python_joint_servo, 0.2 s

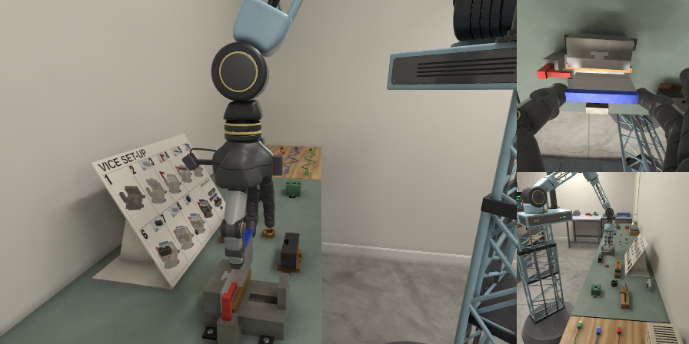R joints -94 57 -19 103 38 26 97, 178 637 149, 0 0 -100, 66 -75 -1, 79, tips 0 -53 176, 30 98 176, 0 49 178, -30 94 176. Torso joints 827. Base. Camera -217 911 401, 76 -59 -26, -61 -79 0
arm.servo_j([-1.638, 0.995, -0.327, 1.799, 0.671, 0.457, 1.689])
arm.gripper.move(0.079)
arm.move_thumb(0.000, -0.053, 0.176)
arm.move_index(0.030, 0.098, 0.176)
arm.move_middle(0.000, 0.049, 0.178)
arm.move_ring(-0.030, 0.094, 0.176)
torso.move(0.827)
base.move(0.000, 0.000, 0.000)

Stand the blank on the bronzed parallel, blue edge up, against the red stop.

arm.servo_j([-1.636, 1.009, -0.323, 1.788, 0.673, 0.455, 1.690])
arm.gripper.move(0.064)
arm.move_thumb(0.000, -0.026, 0.172)
arm.move_middle(0.000, 0.009, 0.168)
